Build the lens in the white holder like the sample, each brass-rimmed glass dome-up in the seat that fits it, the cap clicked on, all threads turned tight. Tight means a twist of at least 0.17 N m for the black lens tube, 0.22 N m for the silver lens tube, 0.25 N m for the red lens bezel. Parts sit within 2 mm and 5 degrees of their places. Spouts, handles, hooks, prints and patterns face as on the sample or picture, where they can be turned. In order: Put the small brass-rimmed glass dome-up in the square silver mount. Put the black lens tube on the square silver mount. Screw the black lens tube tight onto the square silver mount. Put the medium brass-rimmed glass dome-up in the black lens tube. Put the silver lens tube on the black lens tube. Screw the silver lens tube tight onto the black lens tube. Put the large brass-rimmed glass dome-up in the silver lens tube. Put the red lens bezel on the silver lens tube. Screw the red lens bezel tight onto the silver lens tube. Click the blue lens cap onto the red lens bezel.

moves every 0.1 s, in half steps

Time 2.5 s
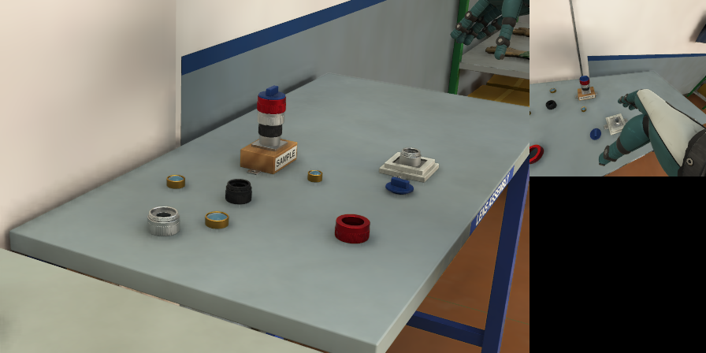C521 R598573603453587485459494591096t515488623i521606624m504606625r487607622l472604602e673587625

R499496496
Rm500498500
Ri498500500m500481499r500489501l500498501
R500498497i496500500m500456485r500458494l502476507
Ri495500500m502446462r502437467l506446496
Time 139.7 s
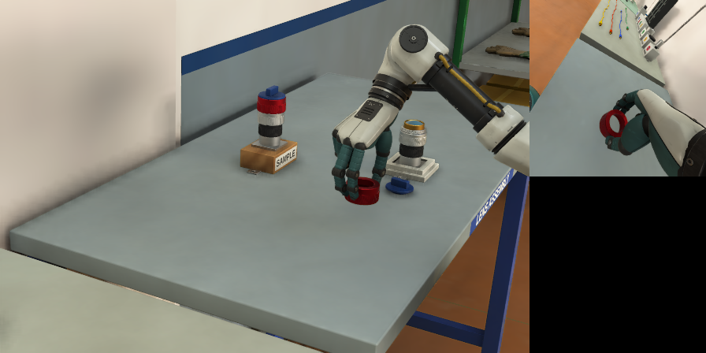C521 R550625567500600500427500432047t515516624i524578625m506578625r490541558l479540553e623605541

R513486526500504500500
Rr499501499l500501499
hold
hold
Rt502523495r500502499
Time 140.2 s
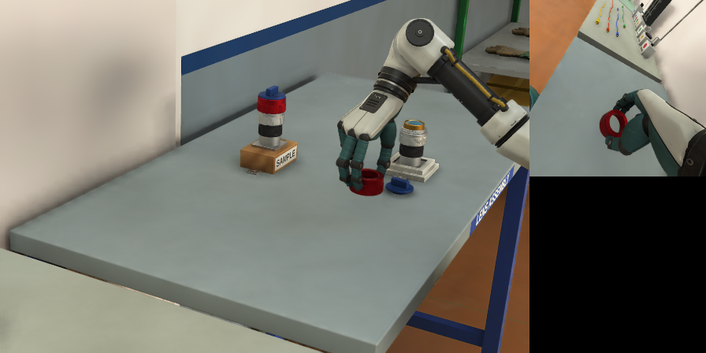C521 R551623570500600500426500433047t515516624i524578625m506578625r490542556l478541551e624605544

R503496500
R507494510
R514488525
R524478551
R536470575
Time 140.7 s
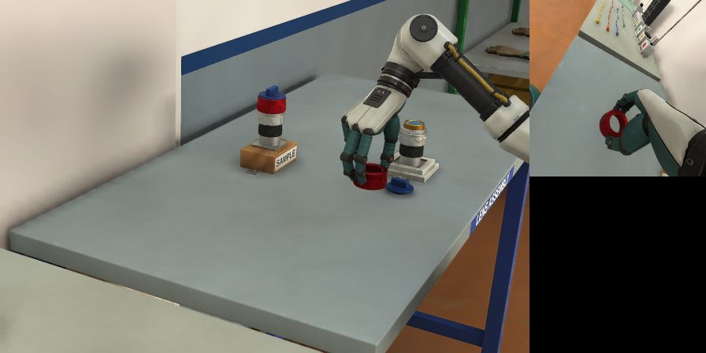C521 R554622576500600500426500433047t515516624i524578625m506578625r490543556l478541551e627604550

R545466594
R549464602
R551460605
R553460606
R550460603
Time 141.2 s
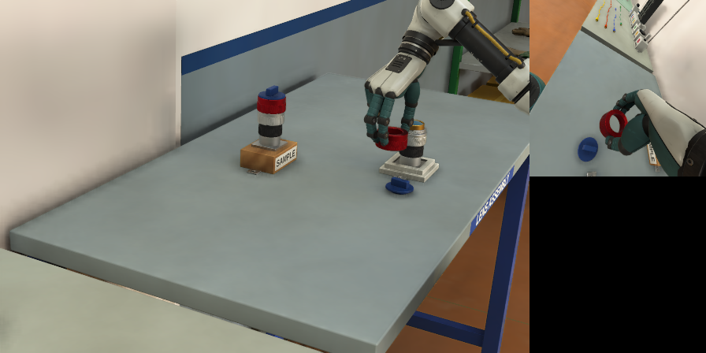C521 R566613603500600500426500433047t515516624i524578625m506578625r490543556l478541551e637594573

R550460606
R548462604
R551466605
R545480589
R535496568
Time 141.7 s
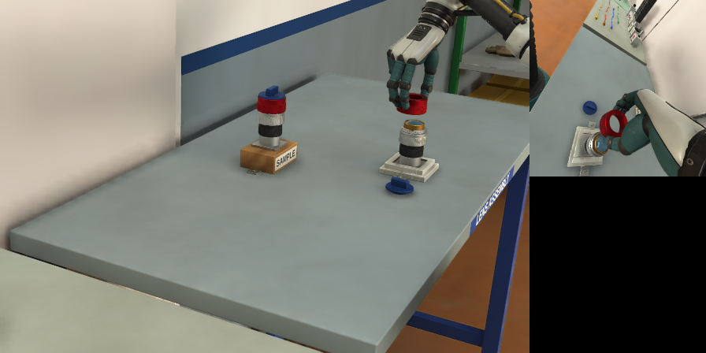C521 R578605630500600499426499433047t515516624i524578625m506578625r490543556l478541551e638577587

R519512536
R508520512
R501516499
R500508494t503523495
hold
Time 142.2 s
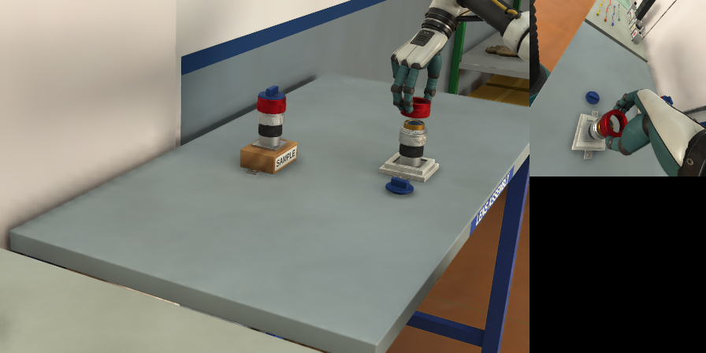C521 R581610636500600500426500433047t515516624i524578625m506578625r490543556l478541551e637574588

hold
hold
R502502496
R502508496
R502514496
